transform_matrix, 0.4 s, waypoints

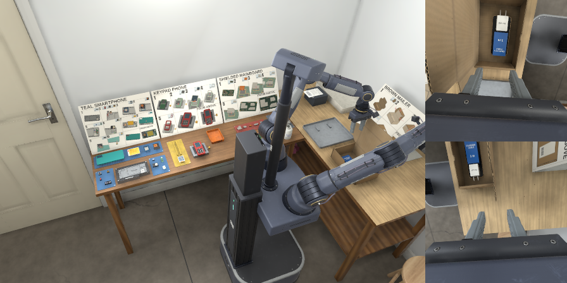R 613 -160 292, 0 22 -98, 100 0 0, 40. L 536 102 231, 1 -13 -99, -100 -1 0, 49. Base. Camera -626 -873 1423, 23 68 -70, 94 -33 -1
right matrix: 0.004 1.000 -0.001 0.613 0.975 -0.004 0.221 -0.160 0.221 -0.002 -0.975 0.292; gripper: 0.040
left matrix: 0.013 -1.000 0.007 0.536 -0.991 -0.014 -0.131 0.102 0.131 -0.005 -0.991 0.231; gripper: 0.049
base: 0.000 0.000 0.000

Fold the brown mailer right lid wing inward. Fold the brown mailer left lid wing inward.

right matrix: 0.004 1.000 -0.001 0.613 0.976 -0.004 0.220 -0.160 0.220 -0.002 -0.976 0.292
left matrix: 0.015 -1.000 -0.002 0.581 -0.980 -0.014 -0.199 0.164 0.199 0.005 -0.980 0.257
